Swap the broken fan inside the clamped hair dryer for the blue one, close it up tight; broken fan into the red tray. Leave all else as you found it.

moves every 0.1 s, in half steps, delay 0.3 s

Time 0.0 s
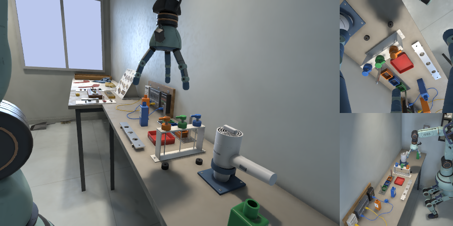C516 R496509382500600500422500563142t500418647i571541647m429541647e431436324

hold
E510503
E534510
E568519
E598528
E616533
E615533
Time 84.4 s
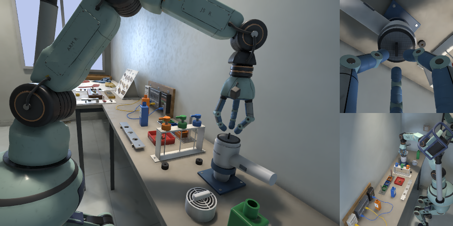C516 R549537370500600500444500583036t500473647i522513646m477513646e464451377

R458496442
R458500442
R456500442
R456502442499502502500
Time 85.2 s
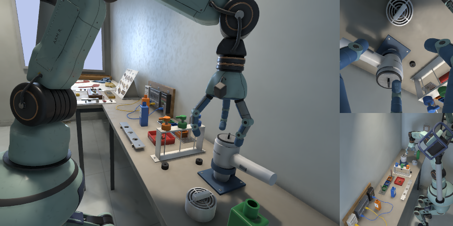C516 R531535347500600501444500583093t500445647i548527647m453527647e453445373

R484560478
R491564489499502502500
R497558495500504500500
R501548498
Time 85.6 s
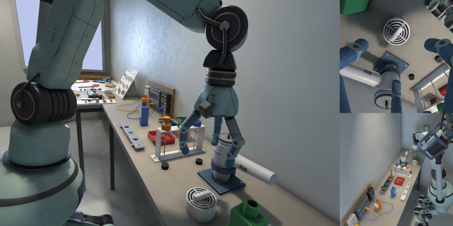C516 R525546339500600500446500584094t500445647i548527647m453527647e453445371

R500536500500502500500
R500528500
R500520500
R499516502
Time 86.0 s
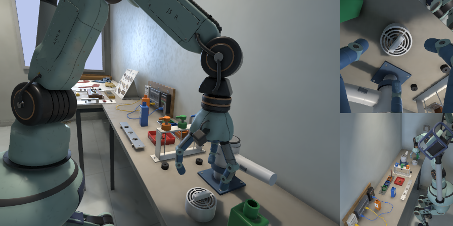C516 R525557338500600500448500585094t500445647i548527647m453527647e457447369

hold
hold
R500500500
hold
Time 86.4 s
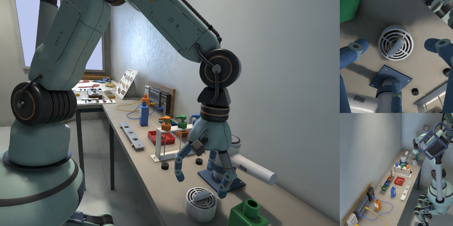C516 R525560338500600500448500585094t500445647i548527647m453527647e459448368

R500504500
R502516501
R502530501
R502548501
R502560501
R502556501
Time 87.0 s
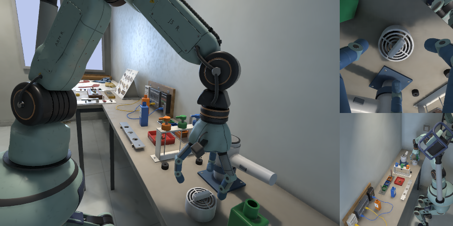C516 R525562338500600500448500586094t500445647i548527647m453527647e461449368

R502544501
R500530500
R500520500
R500510500
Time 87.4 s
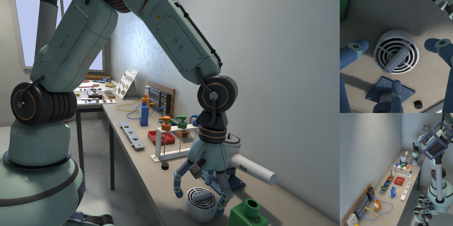C516 R526575338500600500448500585094t500445647i548527647m453527647e467453366

hold
hold
Rt500505500i495498500m504497500
hold
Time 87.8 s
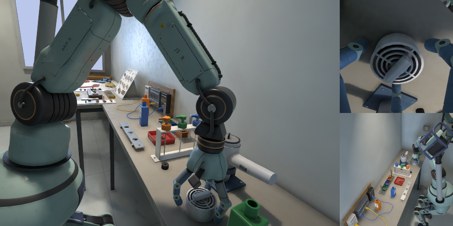C516 R525578338500600500448500586094t500445647i548527647m453527647e468454365

Rt500505500m504497500
Rt500505500i496497500m504498500
Rt500505500i496497500m504498500
Rt500505500i496497500m504498500
Rt500505500i496498500m504498500
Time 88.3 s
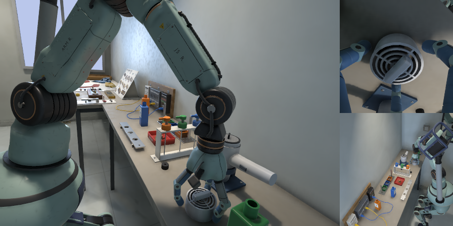C516 R525578338500600500448500586084t500450647i543525647m457525647e468454365

Rt500505500i496498500m504498500
Rt500500499i499500500m504498500
Rt500508498i490494498m510494498
Rt500524493i471483490m529483490
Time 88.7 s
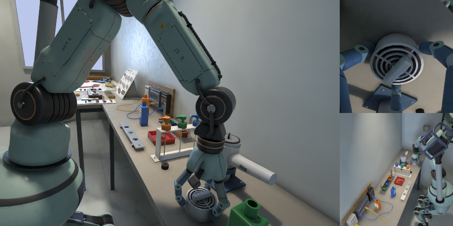C516 R525578338500600500448500586074t500456647i540523647m461523647e468454365

Rt500538486i455474477m543475477
R500498500t500541483i452472472m547473472
R500490500t500540483
R500480500
R500468500i454471473
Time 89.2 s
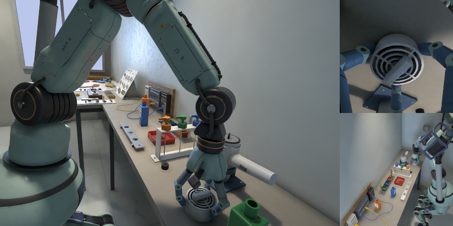C516 R525578338500600500448500586069t500458646i537522646m463521646e468454365

R500462500
R500466500
R500472500
R500484500
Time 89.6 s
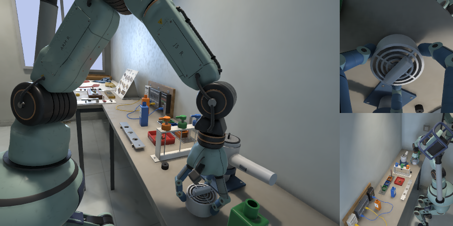C516 R525571339500600500448500586069t500459646i537523646m463522646e465452367

hold
R500500500
hold
R500498500
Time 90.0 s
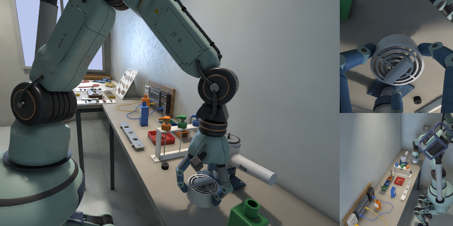C516 R525568338500600500448500586069t500459646i537523646m463522646e463451367

R500486500
R500468500
R498444499
R498424499
R500408500500494500500
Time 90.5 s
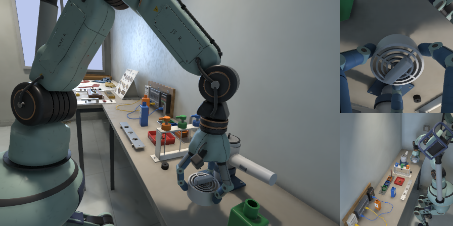C516 R525564338500600500448500586069t500459646i537523646m463522646e461449368

R501402504500488500500
R510404516499482502500
R524412531499478502500
R540438553500474500500
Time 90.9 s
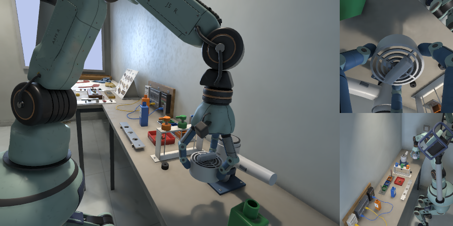C516 R526545339501600500444500583069t500459646i537523646m463522646e453445371

R553466570500474500500
R561486578500474500500
R560498580502476501500
R555504572502480501500t500539484i454470472m546472472
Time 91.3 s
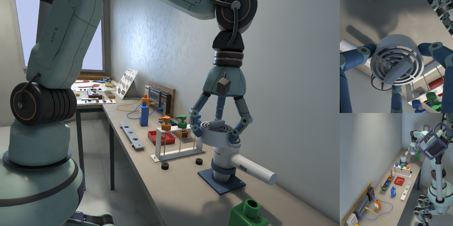C516 R534531349500600500430500571069t500459646i537523646m463522646e453445373

R547508561500484500500
R534512545501492498500
R522518530
R510518514
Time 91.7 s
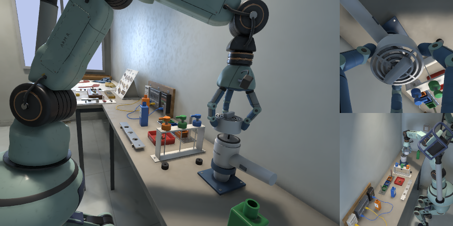C516 R547532366499600499419500559069t500458646i537522646m464522646e461449376

R504516506
R502510501
hold
hold
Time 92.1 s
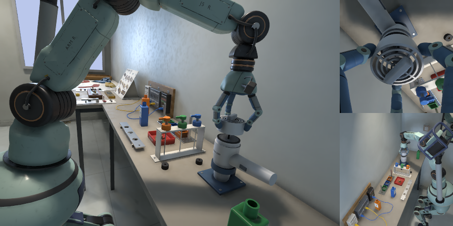C516 R549535369500600500419500559069t500458646i537522646m464522646e464451377

hold
R498506499
R498514499
R500516500i454470472m545471472
R500516500
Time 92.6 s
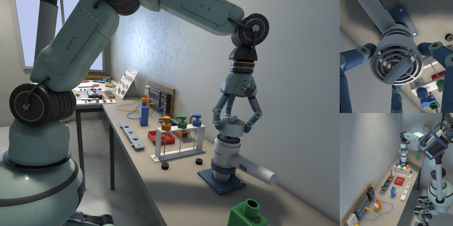C516 R549536369500600500419500559069t500458646i537522646m464522646e464451377

R500514500
R500512500
R500510500
R500510500
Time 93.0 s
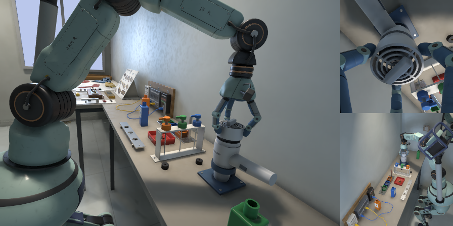C516 R549540369500600500419500559069t500458646i537522646m463521646e465452377

R500510500
R500508500
R500506500
R500506500
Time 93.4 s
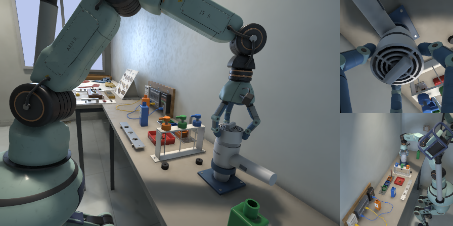C516 R549542369500600500419500559069t500458646i537522646m463521646e465452377

hold
hold
hold
R498502499500504500500
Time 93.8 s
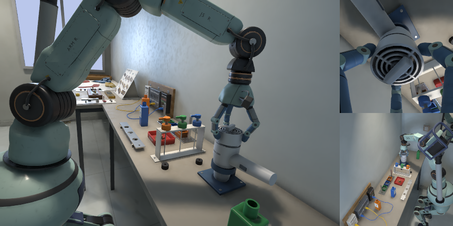C516 R549543369500600500419500559069t500458646i537522646m463521646e466452377

R498502499500524500500
R498502499500552500500
R498502499500578500500
R498502499500594500500
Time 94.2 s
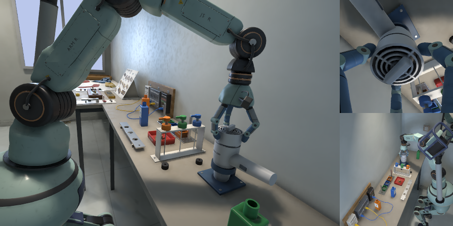C516 R549543369500600500424500565069t500458646i537522646m463521646e466452377

R498502499500602500500
R497502501500604500500
R497502501500602500500
R497502501500604500500
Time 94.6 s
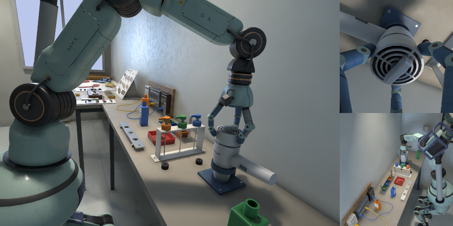C516 R549543369500600500480500598069t500458646i537522646m463521646e466452377

R499502502500604500500
R499502502500602500500
R499502502500604500500
R499502502500604500500t500539484i455470472m546473473
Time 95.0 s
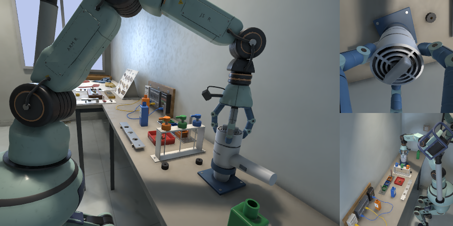C516 R548543369500600500554500584069t500458646i537522646m463521646e466452377

R499502502500602500500
R499500502500602500500
R499500502500604500500
R501502503500602500500
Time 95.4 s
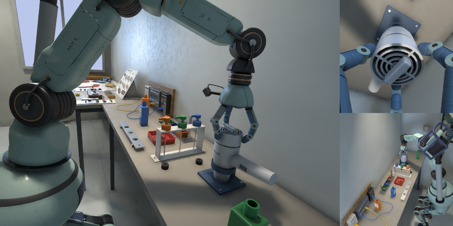C516 R548543369500600500597500523069t500458646i538522646m463521646e466452377

R501502503500602500500
R502500501500602500500
R502500501500602500500
R502500501500602500500
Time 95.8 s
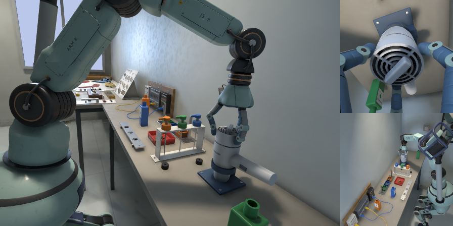C516 R548544369500600500586500448069t500458646i538522646m463522646e466452377

R502500501500604500500
R502500501498604499500
R502500501498602499500
R502500501501602498500
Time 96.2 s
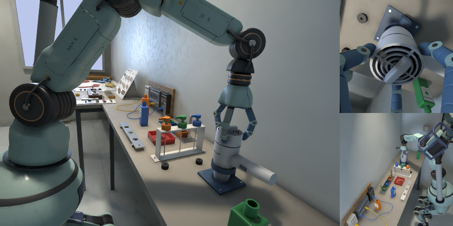C516 R548544369500600500515500401069t500458646i538522646m464522646e466452377

R501500498501602498500
R501500498500602500500
R501500498500602500500
R501500498500600500500
